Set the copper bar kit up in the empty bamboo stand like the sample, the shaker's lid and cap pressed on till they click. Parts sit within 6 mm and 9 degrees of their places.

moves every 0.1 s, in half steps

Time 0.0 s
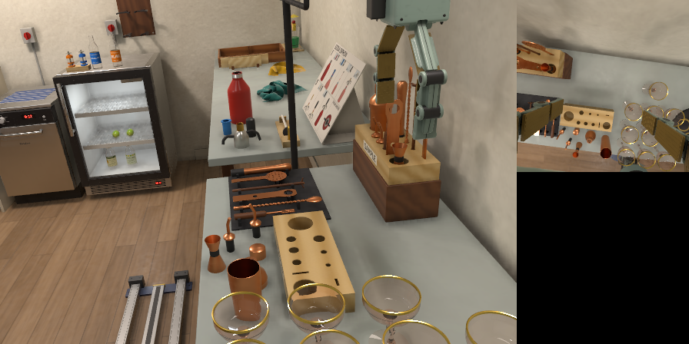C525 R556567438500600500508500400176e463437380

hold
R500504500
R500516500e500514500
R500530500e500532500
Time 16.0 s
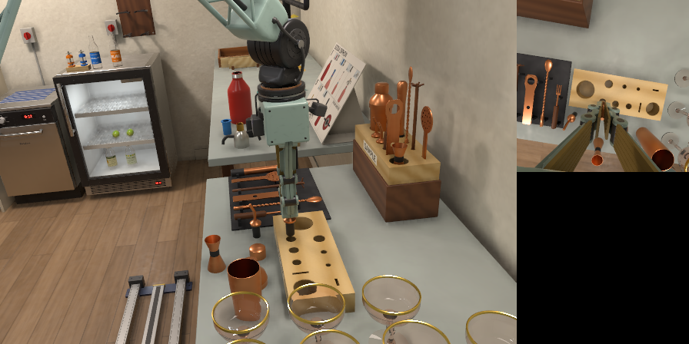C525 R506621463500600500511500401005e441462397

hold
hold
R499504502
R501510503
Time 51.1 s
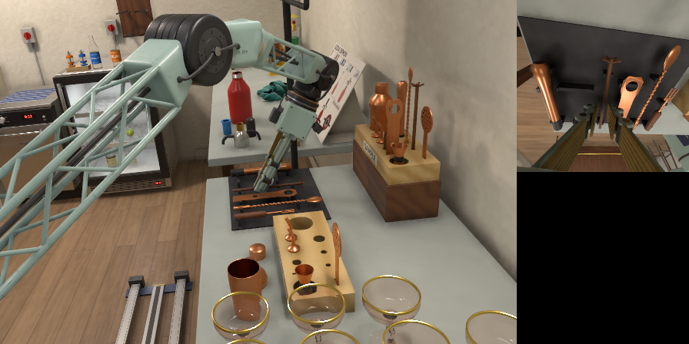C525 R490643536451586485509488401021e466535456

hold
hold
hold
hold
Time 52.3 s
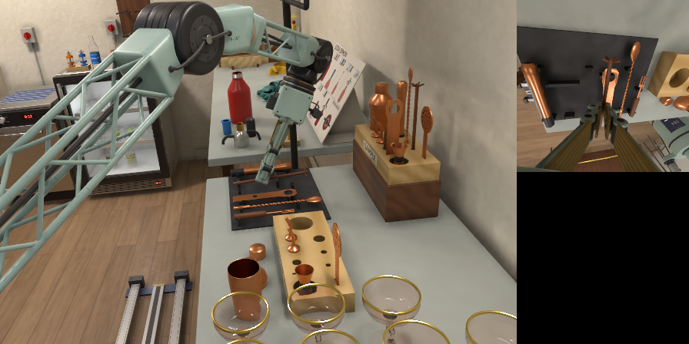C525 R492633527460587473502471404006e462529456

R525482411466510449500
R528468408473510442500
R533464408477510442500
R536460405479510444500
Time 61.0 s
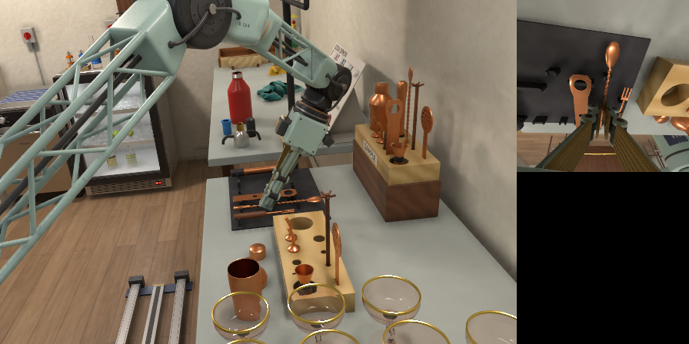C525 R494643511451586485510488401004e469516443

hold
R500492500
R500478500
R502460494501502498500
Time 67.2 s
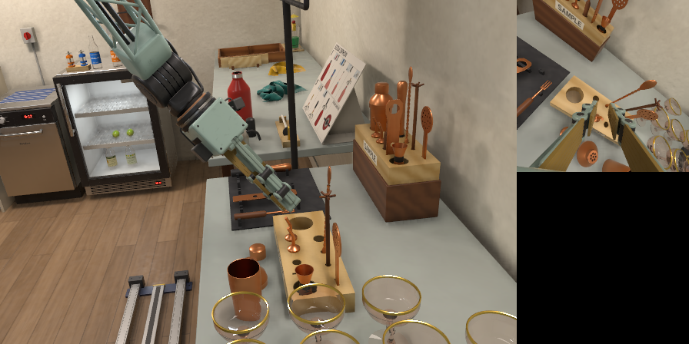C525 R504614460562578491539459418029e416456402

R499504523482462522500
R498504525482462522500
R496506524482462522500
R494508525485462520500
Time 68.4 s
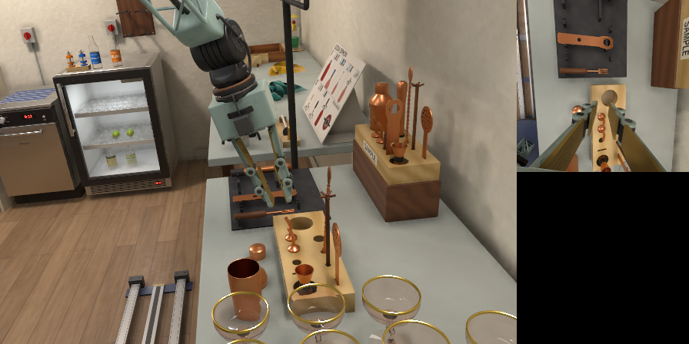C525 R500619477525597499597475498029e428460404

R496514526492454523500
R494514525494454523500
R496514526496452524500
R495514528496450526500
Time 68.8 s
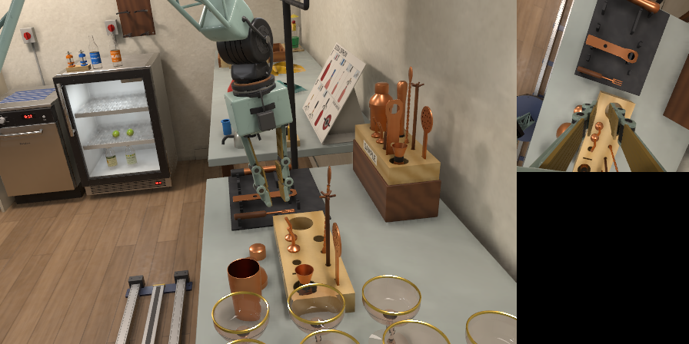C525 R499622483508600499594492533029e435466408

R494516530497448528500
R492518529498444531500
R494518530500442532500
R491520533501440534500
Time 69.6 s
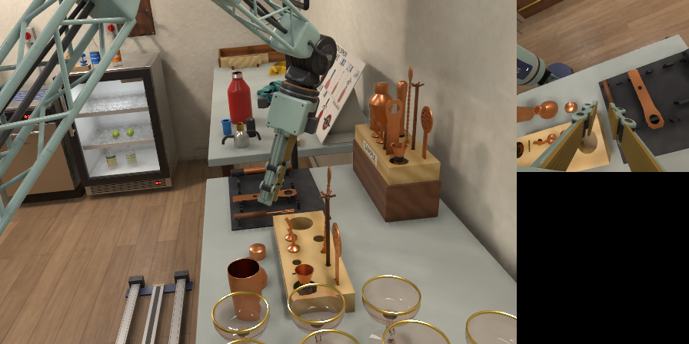C525 R495629497464592486526524593029e459494429

R492518525506450534500
R495514515504464525500
R497512509503478516500
R499504504501488509500
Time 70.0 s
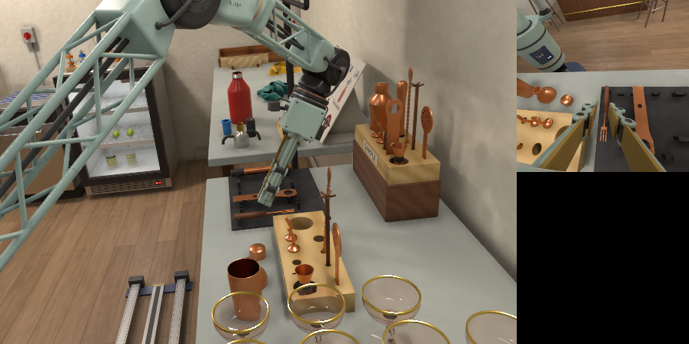C525 R494632501453585477494523597029e466509439

R502502501501496504500
hold
hold
hold
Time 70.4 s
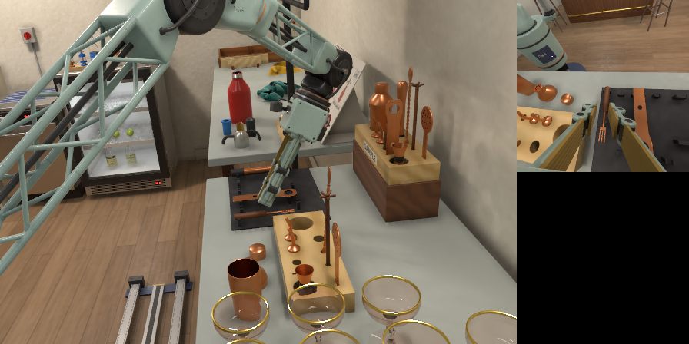C525 R494633501452584476491522597029e467510439

R498512499
R496524499
R496536499
R498536499
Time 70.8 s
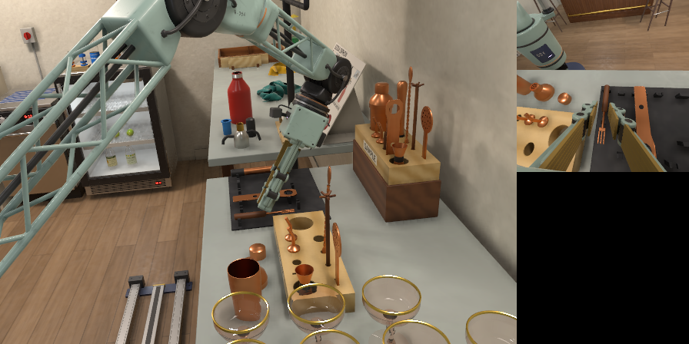C525 R493637501452584476491523597029e467512440

R500530500
R500520500
R500510500
hold
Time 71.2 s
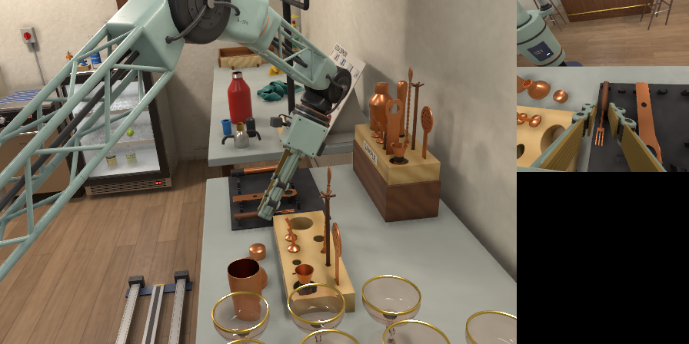C525 R493642501452584476491523597029e468514441

hold
hold
R500500500500500500471
hold
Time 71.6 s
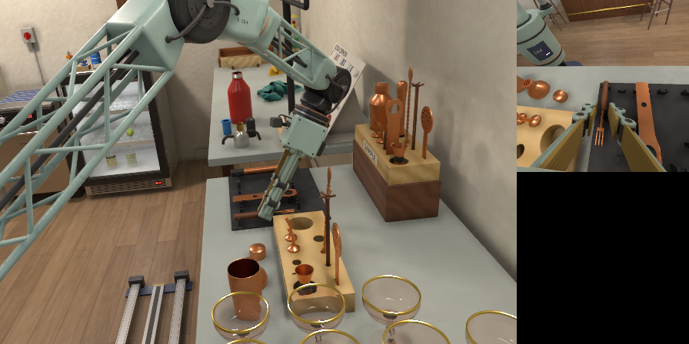C525 R493642501452584476491522597028e468514441

hold
hold
hold
hold
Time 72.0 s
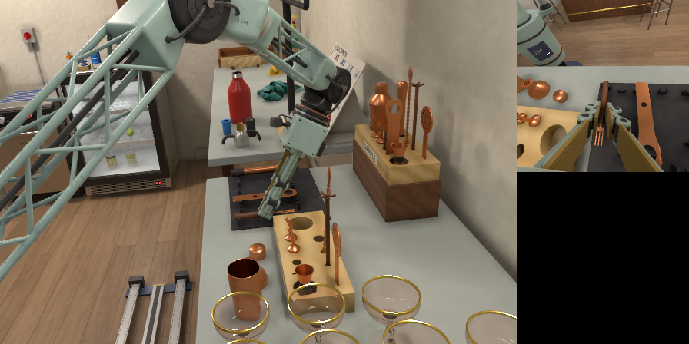C525 R493642501452584476491522597014e468514441

R500492500
R500480500
R501462498501500496500
R501442492500500494500
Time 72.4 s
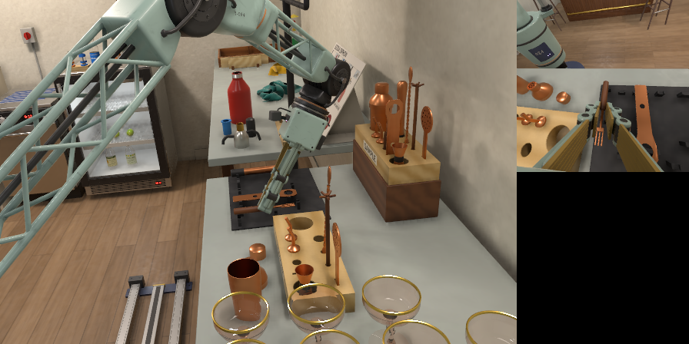C525 R493636500453585477492522597014e467511440

R501438477497500482500
R503452461498500468500
R502466450497498457500
R504470442497496451500
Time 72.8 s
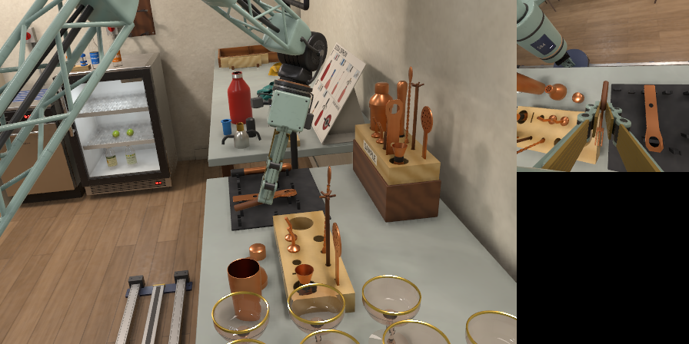C525 R494627492474594476498524597014e456493431

R506472439496496448500
R505472434497496446500
R506472432497496444500
R506470430500494443500
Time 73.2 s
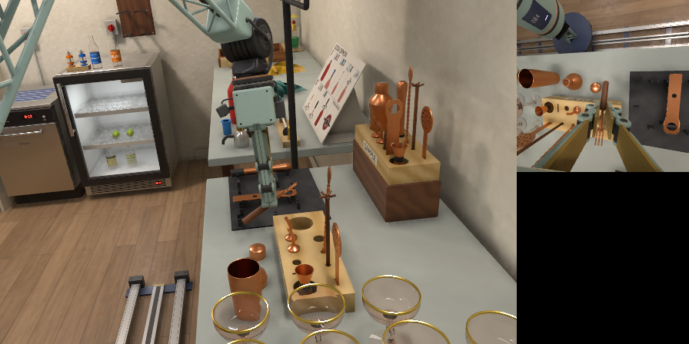C525 R496621477512596476505523597014e436472419

R504472430499494445500
R503474434500494449500
R504476436501494454500
R505478441503494459500
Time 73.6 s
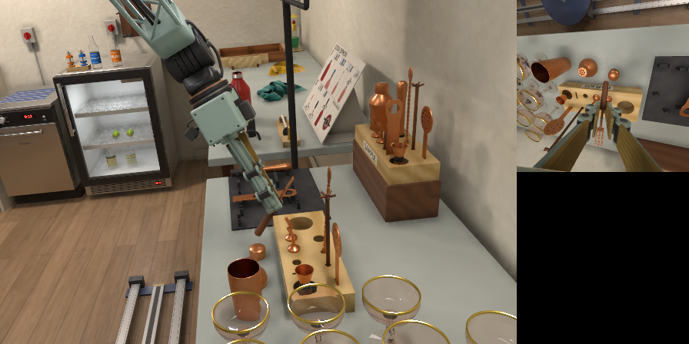C525 R497616463546587480508518598014e420460407

R506480443504494461500
R508482446504494461500
R511486449506494464500
R514488452506494464500
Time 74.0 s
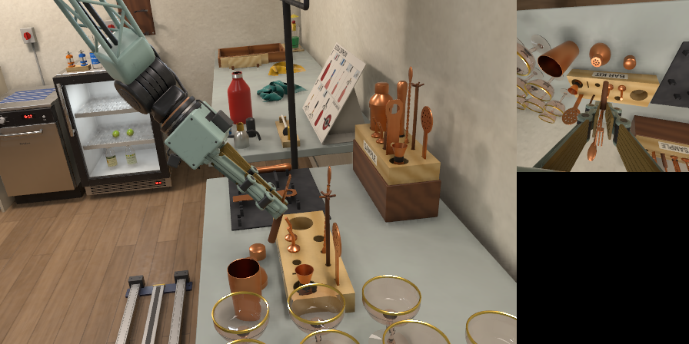C525 R499612451568572488507510599014e412454400

R517492455508492465500
R520494460508492465500
R521504469508492469500
R517518480506494475500
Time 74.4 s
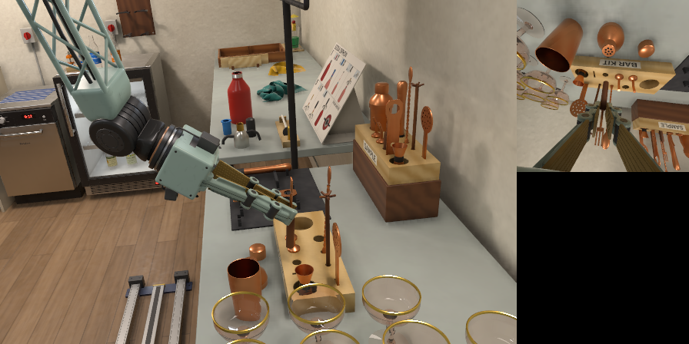C525 R503612443584555498501501600014e412455403

R510522489503498484500
R504520495503500492500
R501514498
R500510500
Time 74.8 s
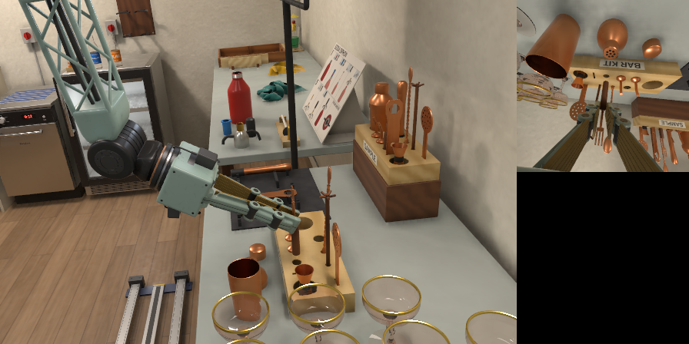C525 R504616442587550500501499600014e416460410

hold
hold
hold
R501508498499500502500
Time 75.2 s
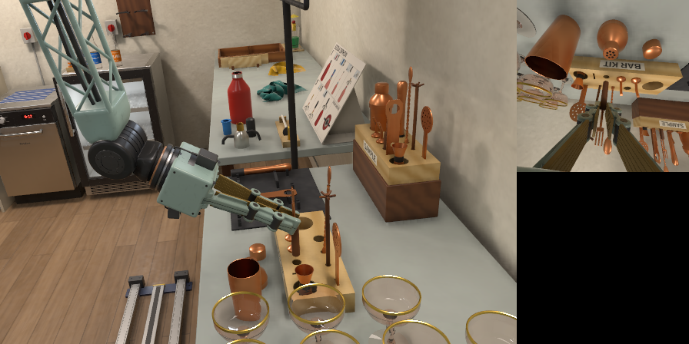C525 R504616442586550500501500600014e416460411

R501516498
R501522498
R500524500
R500528500
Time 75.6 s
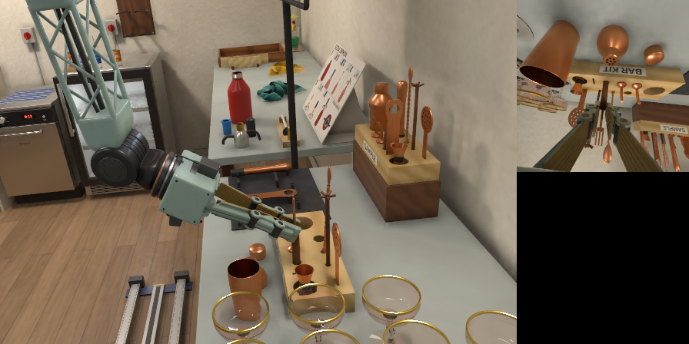C525 R504621442586551499501500600014e418463414

R500530500
R500530500
R500528500
R500520500
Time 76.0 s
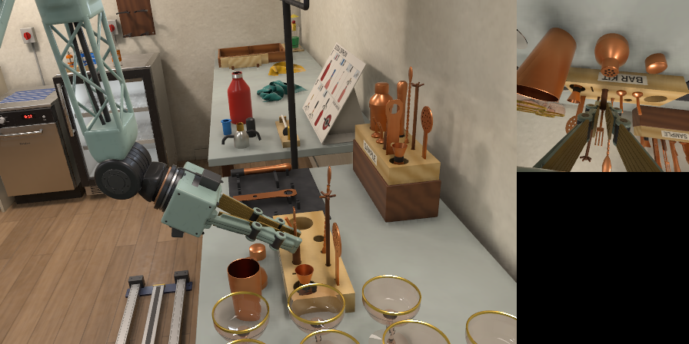C525 R504627442586551499501500600014e421468421

R500514500
R500506500499502502500
hold
hold
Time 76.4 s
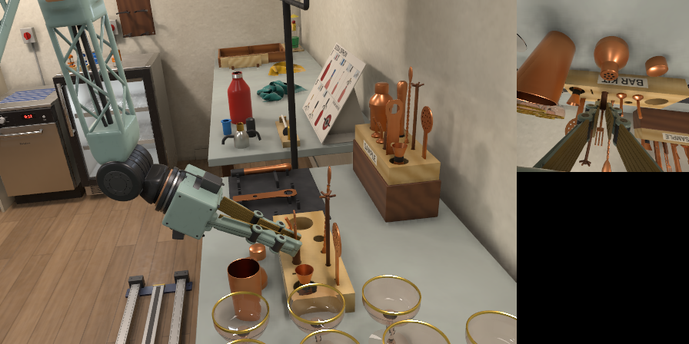C525 R504628442586551498502500600014e421469422

R500500500501500498510
hold
hold
hold
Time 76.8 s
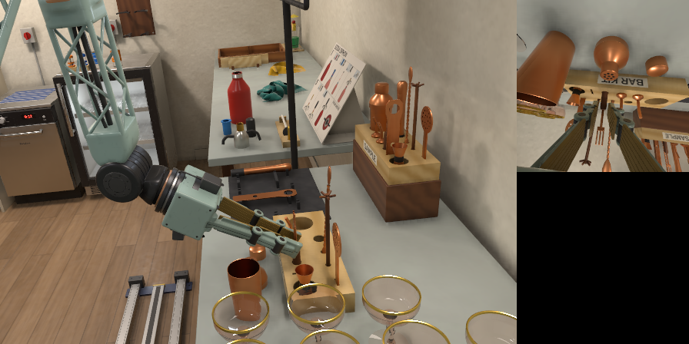C525 R504628442586551499502500600024e421469423

hold
hold
R497498501
R487492500
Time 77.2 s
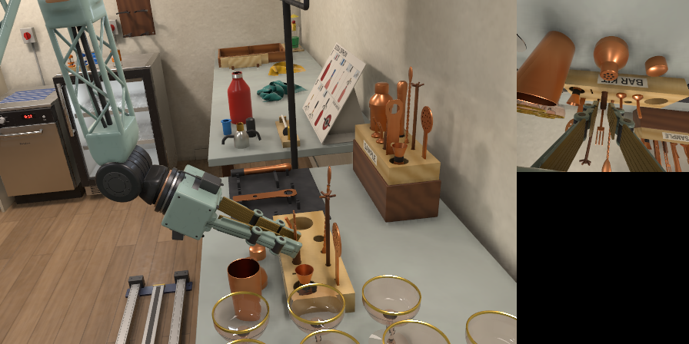C525 R503628442586551499502500600024e421469423

R474484502499500502500
R461478510497502509500
R453476522494504517500
R460484539491508527500
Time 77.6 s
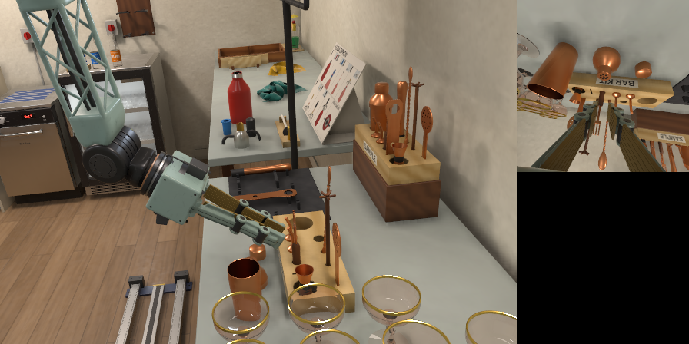C525 R495623445582557495503503600025e414463417

R473496554491508535500
R486504567493508540500
R494506570496506539500
R497510571498504537500
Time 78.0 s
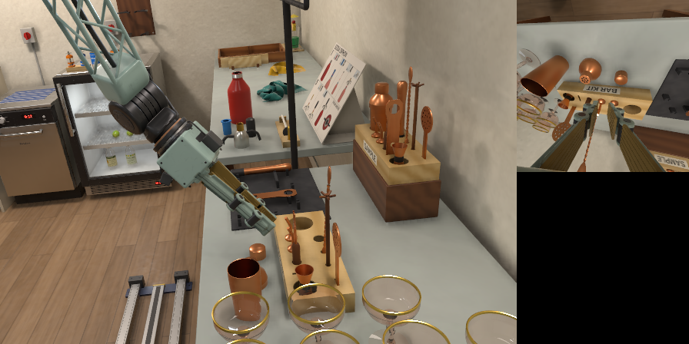C525 R492624459564576486508511599025e412460412

R499512571501502536500
R502512570501500536500
R503514573503500537500
R504514571502500539500
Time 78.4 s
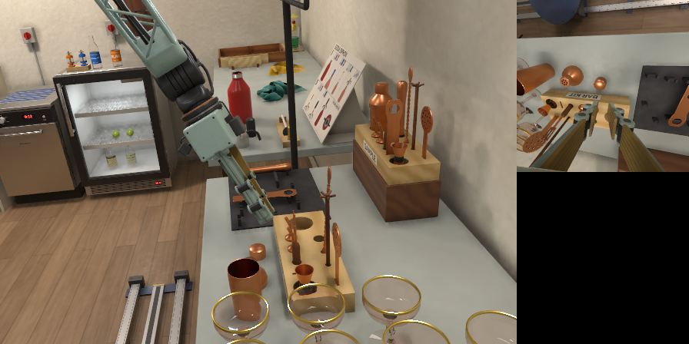C525 R491627474541590484507514599024e419464415

R503514573504500539500
R504516577504500544500
R503516579506500546500
R506516582507498549500
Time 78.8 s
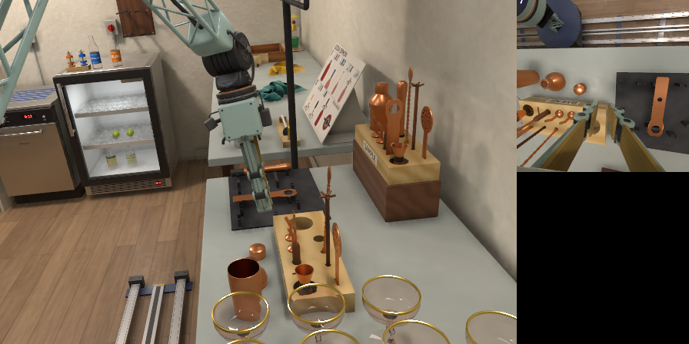C525 R492629490511598484503515599024e432473422

R506516584510498552500
R505516586511498554500
R505512586513496555500
R504502583515494551500
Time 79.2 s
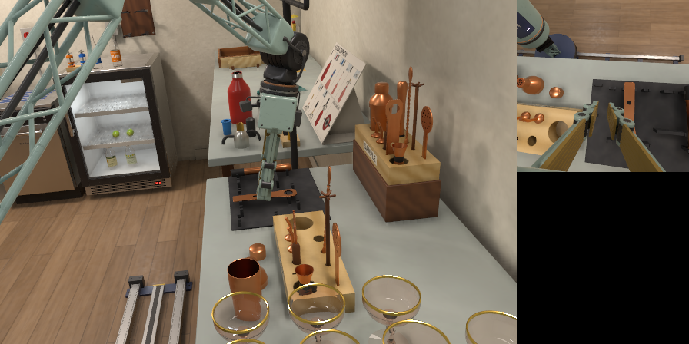C525 R492631508475596489495510599024e450490433

R505494580514496547500
R504488569513496538500
R503488554509498528500
R501486534507500517500
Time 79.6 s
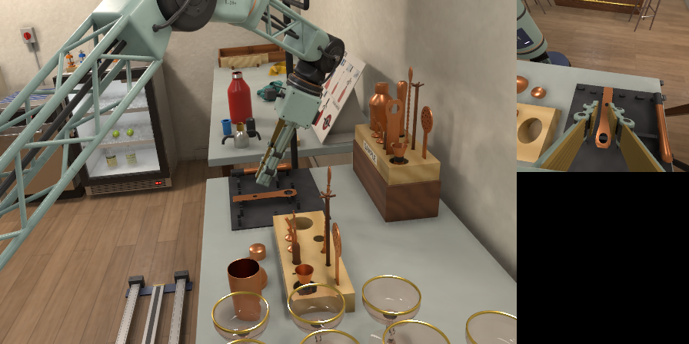C525 R493628522453588493491502600025e464509441

R503492522505500510500
R501496509504500506500
hold
hold
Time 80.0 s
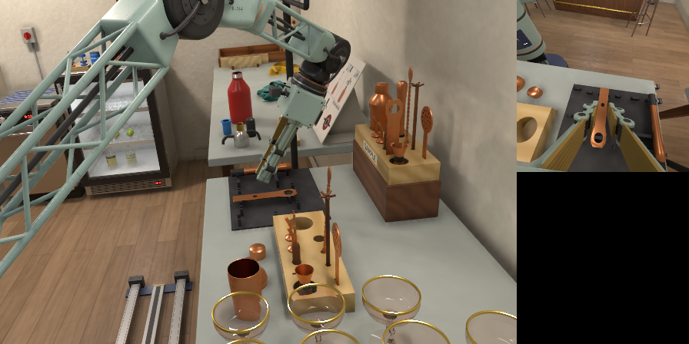C525 R493627524451587495490500600024e466512442

hold
R500506500500500500519
R500514500
R498526499502500501500
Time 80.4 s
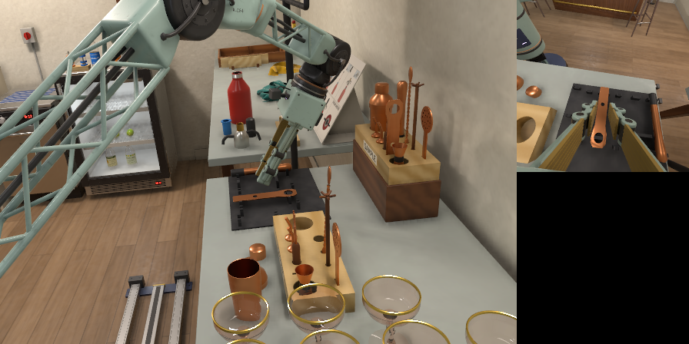C525 R493629524450587495490500600036e466513442

R498532499
R500538500
R500542500500502500500
R500542500
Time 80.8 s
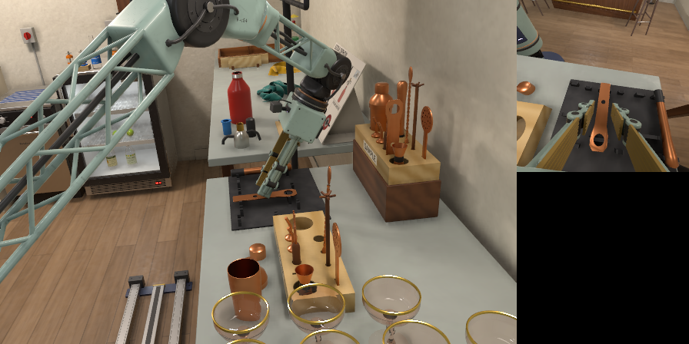C525 R493638524450586496491500600043e468516443

R500538500
R500528500
R500518500
R500508500
